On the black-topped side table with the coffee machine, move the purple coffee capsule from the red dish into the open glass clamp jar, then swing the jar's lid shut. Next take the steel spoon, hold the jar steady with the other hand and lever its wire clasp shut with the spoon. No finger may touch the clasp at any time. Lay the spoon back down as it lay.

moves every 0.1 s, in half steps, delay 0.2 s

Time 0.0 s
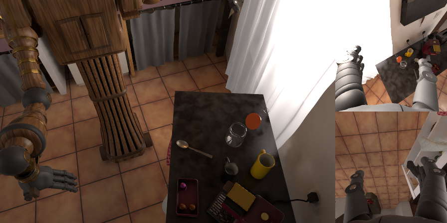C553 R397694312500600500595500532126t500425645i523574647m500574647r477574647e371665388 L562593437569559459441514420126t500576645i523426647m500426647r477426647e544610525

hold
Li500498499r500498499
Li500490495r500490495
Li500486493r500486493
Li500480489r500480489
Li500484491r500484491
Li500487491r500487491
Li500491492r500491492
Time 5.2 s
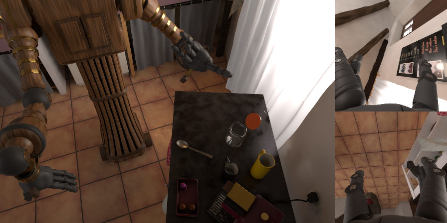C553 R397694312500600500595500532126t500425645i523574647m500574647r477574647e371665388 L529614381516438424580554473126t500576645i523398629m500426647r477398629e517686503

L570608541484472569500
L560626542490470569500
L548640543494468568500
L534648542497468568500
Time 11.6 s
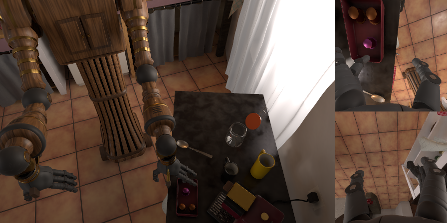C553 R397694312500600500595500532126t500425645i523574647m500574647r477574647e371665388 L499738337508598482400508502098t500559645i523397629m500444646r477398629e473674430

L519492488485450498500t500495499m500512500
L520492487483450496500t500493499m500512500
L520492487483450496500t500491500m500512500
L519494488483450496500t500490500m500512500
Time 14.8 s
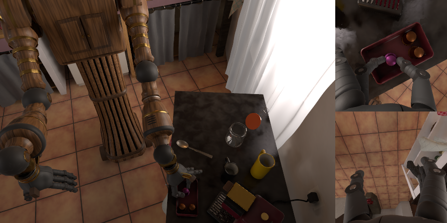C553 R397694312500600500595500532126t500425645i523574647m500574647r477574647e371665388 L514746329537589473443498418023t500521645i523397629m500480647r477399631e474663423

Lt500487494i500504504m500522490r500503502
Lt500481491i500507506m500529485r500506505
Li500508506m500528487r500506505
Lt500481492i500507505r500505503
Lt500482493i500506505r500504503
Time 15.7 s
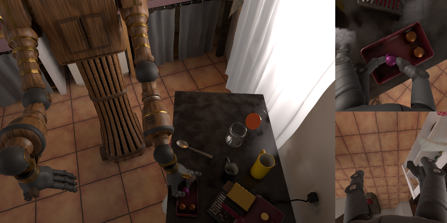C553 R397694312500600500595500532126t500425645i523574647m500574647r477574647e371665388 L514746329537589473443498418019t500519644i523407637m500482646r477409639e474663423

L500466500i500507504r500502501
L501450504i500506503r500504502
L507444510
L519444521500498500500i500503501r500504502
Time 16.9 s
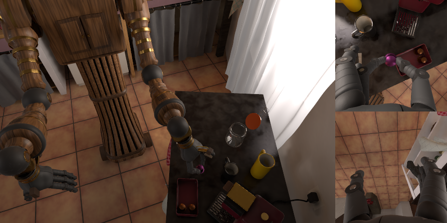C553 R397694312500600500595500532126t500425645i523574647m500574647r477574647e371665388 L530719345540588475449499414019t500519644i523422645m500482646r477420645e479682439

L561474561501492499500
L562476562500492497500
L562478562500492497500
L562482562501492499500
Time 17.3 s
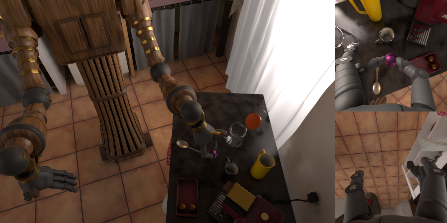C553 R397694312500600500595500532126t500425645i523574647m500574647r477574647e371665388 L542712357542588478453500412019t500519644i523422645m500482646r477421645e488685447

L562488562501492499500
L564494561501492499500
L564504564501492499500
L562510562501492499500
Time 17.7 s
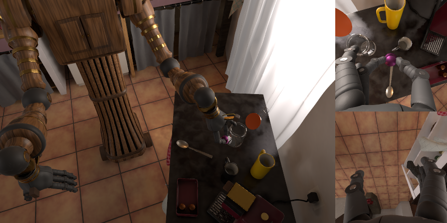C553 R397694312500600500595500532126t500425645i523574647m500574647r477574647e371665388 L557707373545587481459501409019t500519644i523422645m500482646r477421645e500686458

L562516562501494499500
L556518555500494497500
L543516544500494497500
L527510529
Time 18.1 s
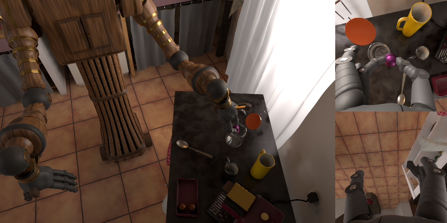C553 R397694312500600500595500532126t500425645i523574647m500574647r477574647e371665388 L571710387547587484464502407019t500519644i523422645m500482646r477421645e511685470

L511502512
L501500501
hold
hold
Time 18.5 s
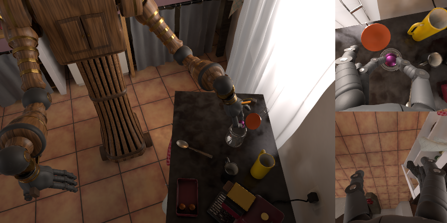C553 R397694312500600500595500532126t500425645i523574647m500574647r477574647e371665388 L578712393548587486467503406019t500519644i523422645m500482646r477421645e515684476

L499518501500498500500
L499538501
L499538501
L500528500
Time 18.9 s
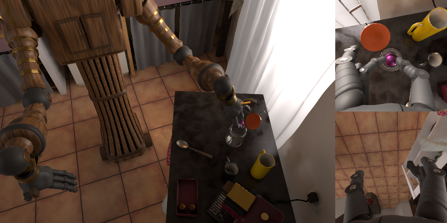C553 R397694312500600500595500532126t500425645i523574647m500574647r477574647e371665388 L578714393548587486467503406019t500519644i523422645m500482646r477421645e514684476

L500524500
L499524501
L499514501
hold
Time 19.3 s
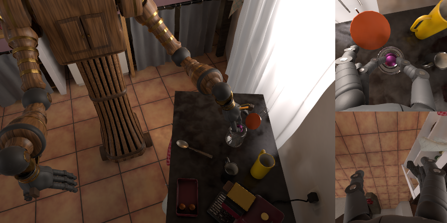C553 R397694312500600500595500532126t500425645i523574647m500574647r477574647e371665388 L578721393548587486467503406019t500519644i523422645m500482646r477421645e512686477

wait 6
Lt500491497m500515495
Lt500501500m500501500
Lt500502500m500499500
Lt500502500m500498500
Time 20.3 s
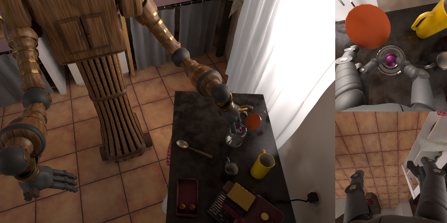C553 R397694312500600500595500532126t500425645i523574647m500574647r477574647e371665388 L578723393548587486467503406020t500519644i523422645m500482646r477421645e512687477

hold
Lt500501500
hold
hold
Li500493497r500493497
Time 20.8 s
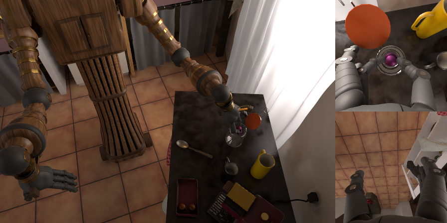C553 R397694312500600500595500532126t500425645i523574647m500574647r477574647e371665388 L578723393548587486467503406025t500522645i523422645m500479647r477421645e512687477

Lt500501500i500486492m500499500r500486492
Li500486492r500486492
Lt500501500i500487491
Li500489492r500492494
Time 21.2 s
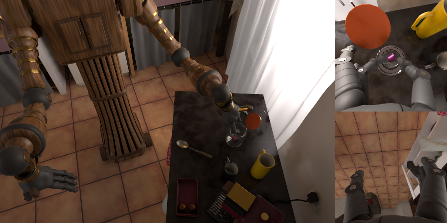C553 R397694312500600500595500532126t500425645i523574647m500574647r477574647e371665388 L578723393548587486467503406026t500522645i523414641m500479647r477412641e512687477

Li500491493r500493495
L499486501r500494495
L499466501i500496497r500494495
L500456503501506501500i500497498
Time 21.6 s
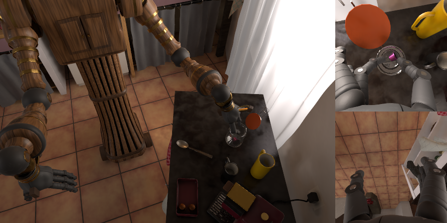C553 R397694312500600500595500532126t500425645i523574647m500574647r477574647e371665388 L578723393548587486467503405027t500523645i523401632m500479647r477402633e512687477

L501458507501516504500
L502460511501526504500i500499499
L502462514503532506500
L504464516504536507500
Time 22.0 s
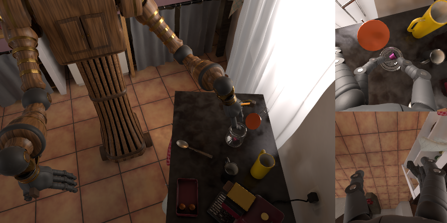C553 R397695312500600500595500532126t500425645i523574647m500574647r477574647e371665388 L578714394545587483459503409027t500523645i523398629m500478647r477398630e515684478

L502464514504536507500
L501464513504536507500
L502464514504536507500
L502464514504536507500
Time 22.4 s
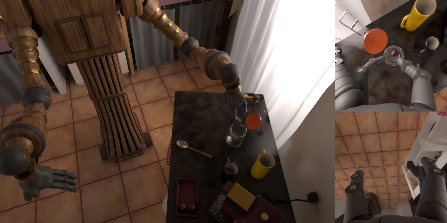C553 R397694312500600500595500532126t500425645i523574647m500574647r477574647e371665388 L578706397535590474436503423027t500523645i523398629m500478647r477398629e523679486

L502464514504536507500
L502466514503536506500
L505470514503536506500
L513484518503536503500
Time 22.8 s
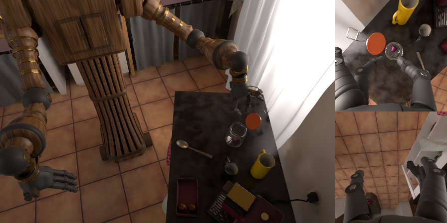C553 R397694312500600500595500532126t500425645i523574647m500574647r477574647e371665388 L578698400522592469417501444027t500523645i523398629m500478647r477398629e530671492

L523500522497534497500
L531514528493530493500
L538524533492530491500
L537528531492530491500
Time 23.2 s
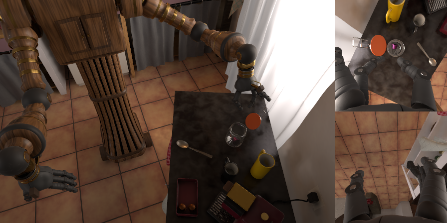C553 R397695312500600500595500532126t500425645i523574647m500574647r477574647e371665388 L582696404514592464405502468027t500523645i523398629m500478647r477398629e535664497

L534528528492526491500
L534526526492524491500
L533524524492522491500
L529522522493522493500
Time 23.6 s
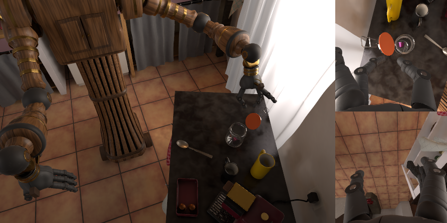C553 R397694312500600500595500532126t500425645i523574647m500574647r477574647e371665388 L590702410511589456401507489027t500523645i523398629m500478647r477398629e538659508

L527520524493520493500
L526520522493520493500
L526520520495520494500
L523518517495518494500
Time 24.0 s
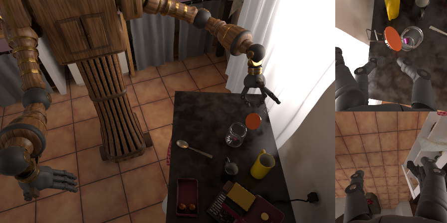C553 R397694312500600500595500532126t500425645i523574647m500574647r477574647e371665388 L596706415508586450401512504027t500523645i523398629m500478647r477398629e539656512

L522516512495518494500
L518514505489516491500
L513512499479514486500
L509508495474512483500
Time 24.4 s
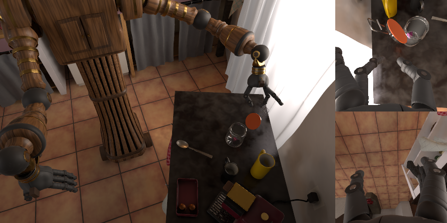C553 R397694312500600500595500532126t500425645i523574647m500574647r477574647e371665388 L602711418504583444404518520027t500523645i523398629m500478647r477398629e539656511

L507502490474510483500
L506502489475508485500
L505504487478508488500
L506504486481508488500
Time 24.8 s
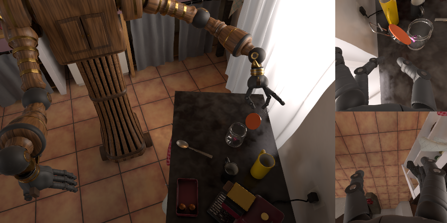C553 R397694312500600500595500532126t500425645i523574647m500574647r477574647e371665388 L604712417507572431408532523027t500523645i523398629m500478647r477398629e538657515

L505502487481506488500
L505502490482506489500
L503502492482506489500
L503502489482506489500
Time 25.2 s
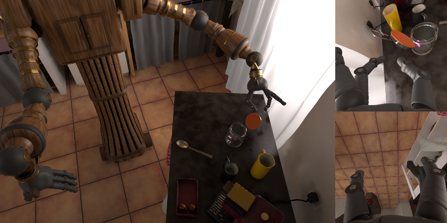C553 R397695312500600500595500532126t500425645i523574647m500574647r477574647e371665388 L605713413510558419414546522027t500523645i523398629m500478647r477398629e536660515

L503502489483506491500
L503502489483508491500
L503502489482508489500
L503504489482506489500
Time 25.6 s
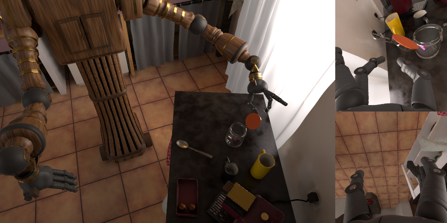C553 R397694312500600500595500532126t500425645i523574647m500574647r477574647e371665388 L606713411510548413418554520027t500523645i523398629m500478647r477398629e534664512

L505502490483506491500
L505502490483506491500
L505502490482508489500
L500502489483506491500
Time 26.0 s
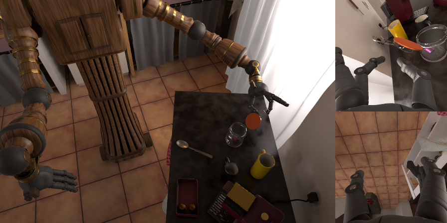C553 R397694312500600500595500532126t500425645i523574647m500574647r477574647e371665388 L607713408507533406425564516027t500523645i523398629m500478647r477398629e533668506

L495496488486504491500
L492492491492504494500
L487488495
L483486496501502501500
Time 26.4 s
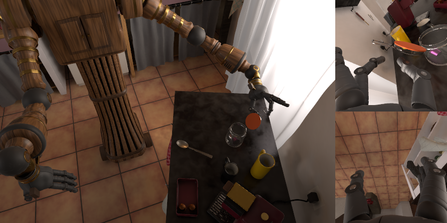C553 R397695312500600500595500532126t500425645i523574647m500574647r477574647e371665388 L607713406505521402430571512027t500523645i523398629m500478647r477398629e532670498

L485484495506504503500
L485482492507506502500
L483482494507506502500t500501500
L482482492508506503500
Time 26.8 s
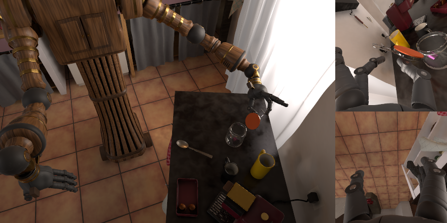C553 R397694312500600500595500532126t500425645i523574647m500574647r477574647e371665388 L604710404502524403430570515027t500523645i523398629m500478647r477398629e532670501

L479482492508508503500
L478482491508508503500
L478486491510508505500
L483490494
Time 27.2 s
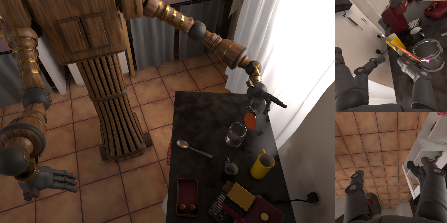C553 R397694312500600500595500532126t500425645i523574647m500574647r477574647e371665388 L599707402497530405429567523027t500524645i523398629m500478647r477398629e533668505

hold
hold
L497498500501502501500
L485496495506506503500
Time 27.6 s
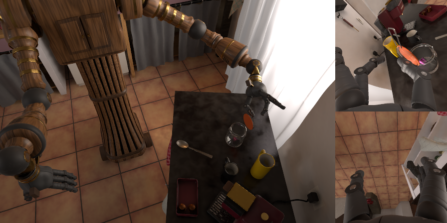C553 R397694312500600500595500532126t500425645i523574647m500574647r477574647e371665388 L597705401494533406429565528028t500524645i523398629m500478647r477398629e533667506

L472496487508508503500
L467498484511510503500
L465502486513510505500
L465504486513510505500
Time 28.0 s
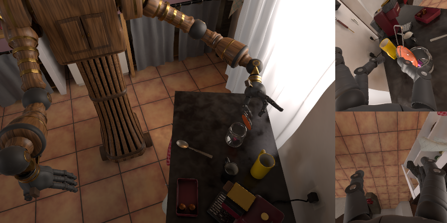C553 R397694312500600500595500532126t500425645i523574647m500574647r477574647e371665388 L592705399489537408429562534028t500524645i523398629m500478647r477398629e534667506

L468508486513510505500
L469514487513510505500
L471520486513512505500
L474522486513512505500
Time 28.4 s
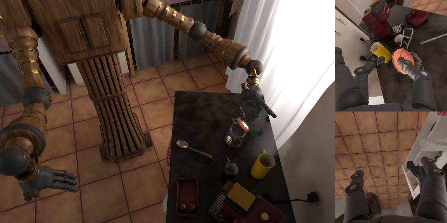C553 R397694312500600500595500532126t500425645i523574647m500574647r477574647e371665388 L585707396480546413430555545028t500524645i523398629m500478647r477398629e533667504

L476522489511510503500
L485508498510506502500
L493490504507504502500
L498472510
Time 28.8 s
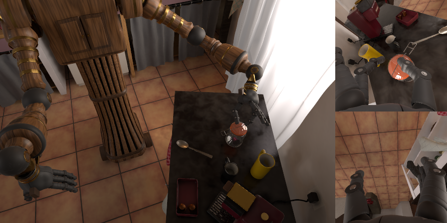C553 R397695312500600500595500532126t500425645i523574647m500574647r477574647e371665388 L579712393472552419432548555028t500524645i523398629m500478647r477398629e532670497

L501464510501502501500
L502476509
hold
hold
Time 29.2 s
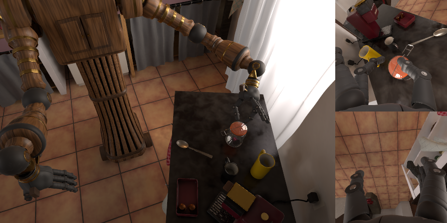C553 R397694312500600500595500532126t500425645i523574647m500574647r477574647e371665388 L579706395470554421433546557028t500524645i523398629m500478647r477398629e533668499

hold
R512508508510508493500t500504500i500496500m500496500r500496500 L496496498511486509500t500504500m500495500
R528518515520516487500t500512500i500488500m500488500r500488500 L490494498522472518500t500513500m500487500
R532522520525522483500t500509503i500496501m500496501r500496501 L490494498526468520500t500520500m500479500
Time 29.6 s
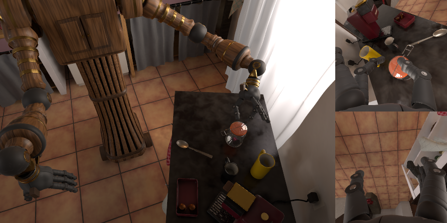C553 R397695312500600500595500532126t500425645i523574647m500574647r477574647e371665388 L579706395470554421433546558028t500524645i523398629m500478647r477398629e534667499

R531524525526524481500t500501499i500499499m500499499r500499499 L490494498527468521500t500526500m500474500
R534524528529524481500t500500499i500497499m500497499r500497499 L489494497525466521500t500528500m500472500
R536526527529524481500i500497499m500497499r500497499 L489496497525464518500t500523500m500478500
R536524527528526480500t500502499i500496500m500496500r500496500 L489496497523462517500t500517499
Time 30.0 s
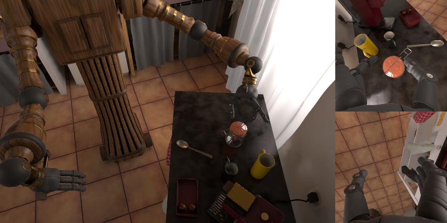C553 R405700318515597520597482513118t500432646i523567647m500567647r477567647e370662386 L577705395480566428413522544070t500543645i523398629m500456647r477398629e534666503

R536524527528526480500t500504499 L489496497522460515500m500494499
R536524527528524480500t500510502i500494501m500494501r500494501 L489498497522458512500
R537524528528524480500t500502500i500499500m500499500r500499500 L490498495524456511500t500502500
R540526529528524480500t500507502i500496501m500496501r500496501 L490500495522452512500
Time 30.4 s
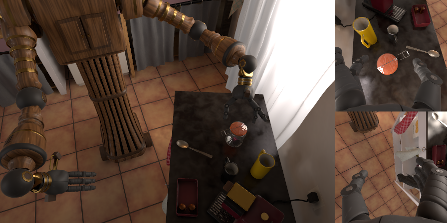C553 R414705324534587535594468489111t500435645i523563647m500563647r477563647e369661385 L575705394492577436402505518106t500562645i523398629m500439647r477398629e534666504

R540526529529524481500t500515501i500492501m500492501r500492501 L489500497519450509500
R538524530529524481500t500498499i500501499m500501499r500501499 L487502495518450505500
R540524531528524480500i500503499m500503499r500503499 L487502495517448504500
R540526531528524480500 L489502497515448505500
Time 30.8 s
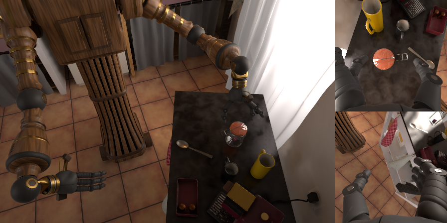C553 R422710330551574544586461467100t500441647i523559648m500559648r477559648e368663386 L573706394505585447401497486108t500564645i523398629m500438646r477398629e532670499

R538526530528526480500 L489502497514448503500
R540526531528526480500 L489506494511448500500
R541524533529524481500i500501500m500501500r500501500 L489506494507448499500
R540524531529524481500 L489506497506446497500
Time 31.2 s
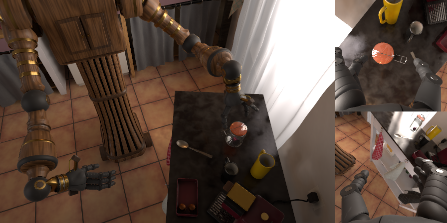C553 R433716338571552547569460440107t500437645i523561647m500561647r477561647e366670390 L571707393523591465418499443108t500564645i523398629m500438646r477398629e526677490

R540526531528524480500 L489508497504446496500
R541526533528524480500 L490508495504446496500
R541524533528526480500 L490508495504446496500
R541524533528526480500 L490508495499448493500
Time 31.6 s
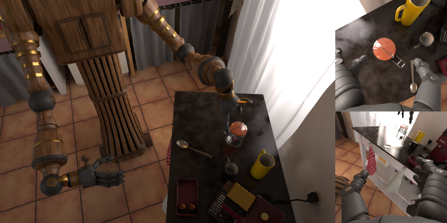C553 R442722345586531542551467420108t500437645i523562647m500562647r477562647e366679398 L569708392536591481448503415108t500564645i523398629m500438646r477398629e518683479

R541526533528524480500 L490510495495448491500
R541526533529524481500 L490510498495446491500
R541524533528524483500 L492508497495448491500
R536520530523522484500 L492510497495452491500
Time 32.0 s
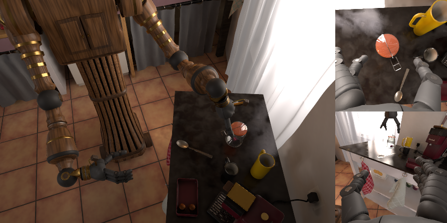C553 R452727351595509529530481407108t500437645i523562647m500562647r477562647e367688408 L567711391545589496487503401108t500564645i523398629m500438646r477398629e509686469

R527516524518516487500 L492508497495458491500
R514508512510510493500 L494504497497474494500
R504502504
hold
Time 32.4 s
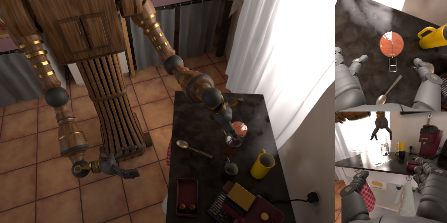C553 R459731357599495515515494401108t500437645i523562647m500562647r477562647e370693417 L566712391549586509521498402108t500564645i523398629m500438646r477398629e503686461

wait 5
Li500501501m500499500r500501501
Lt500504501i500508507m500496501r500508506
Lt500508501i500518513m500492501r500515511
Lt500510500i500525515m500492500r500523514
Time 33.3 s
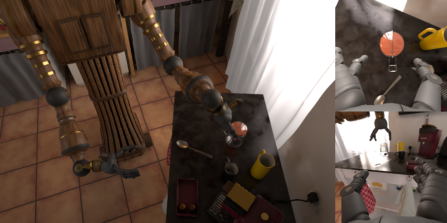C553 R459731357599495514514495401108t500437645i523562647m500562647r477562647e370694418 L566712391550586510523498403108t500564645i523398629m500438646r477398629e502686460

Lt500508500i500522513m500492500r500522512
Li500514507
Lt500502500m500497500
hold
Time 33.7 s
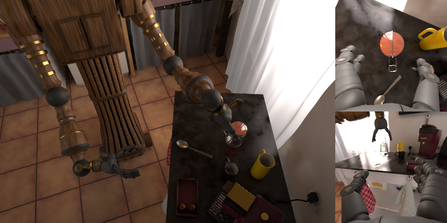C553 R459731357599495514514495401108t500437645i523562647m500562647r477562647e370694418 L566712391550586510523498403126t500573645i523420644m500429647r477418643e502686460

hold
L511518503t500492500i500509500m500509500r500509500
L522536507t500490501i500504501m500504501r500504501
R501498501 L528546507500502500500t500487504i500506502m500506502r500506502
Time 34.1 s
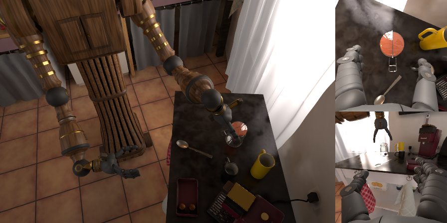C553 R459731357599495514514495401108t500437645i523562647m500562647r477562647e370694418 L566712391550586510523498403126t500575645i523426647m500426647r477426647e502686460

L528546504t500499498i500503499m500503499r500503499
L524540505t500501498i500502499m500503499r500503499
L518532505i500501498
L515530505t500499498i500503499m500502499r500503499
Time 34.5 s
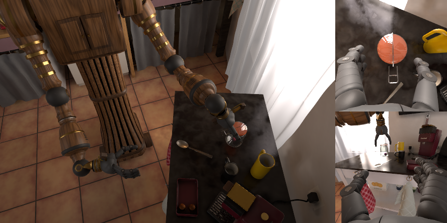C553 R459731357599495514514495401108t500437645i523562647m500562647r477562647e370694419 L571722392550586510522499402115t500565648i523433648m500433648r477433648e504686461

L517530504m500504500
L517528504t500493502i500504501m500504501r500504501
L515524502t500479503i500510502m500511502r500511502
L510514502t500497501i500502500m500501500r500502500
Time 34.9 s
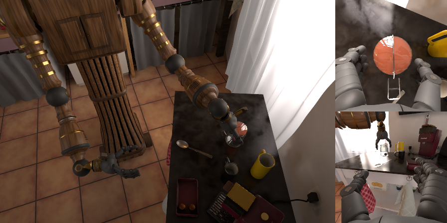C553 R459731357599495514514495401108t500437645i523562647m500562647r477562647e370694419 L576729393550586510522499402112t500566645i523437647m500436647r477437647e505685462

Lt500491501i500506500m500505500r500506500
Lt500509498i500496499m500495499r500495499
Li500496499m500496499
Lt500503498i500502499m500501499r500502499
